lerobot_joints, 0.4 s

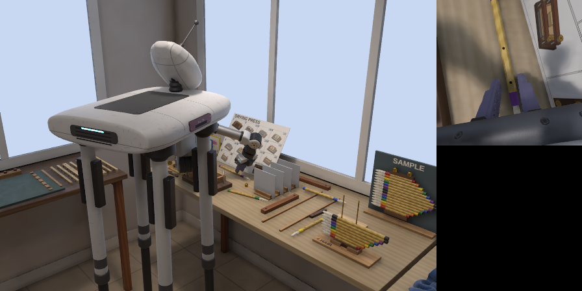R joints -40 101 105 109 105 94 -136, 748 6 817, 19 46 -87, 92 -38 0, 26. Torso joints 573. Base. Camera -1072 -856 1665, 83 45 -33, 48 -88 -1
{"j1.pos": -40.4, "j2.pos": 101.3, "j3.pos": 104.8, "j4.pos": 108.8, "j5.pos": 105.0, "j6.pos": 93.7, "j7.pos": -136.1, "grip.pos": 24, "t1.pos": 573.1, "forward.pos": 0.0, "left.pos": 0.0, "turn_left.pos": 0.0}

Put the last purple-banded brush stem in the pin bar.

{"j1.pos": -39.8, "j2.pos": 99.8, "j3.pos": 106.6, "j4.pos": 108.3, "j5.pos": 106.8, "j6.pos": 92.7, "j7.pos": -136.9, "grip.pos": 24, "t1.pos": 573.1, "forward.pos": 0.0, "left.pos": 0.0, "turn_left.pos": 0.0}
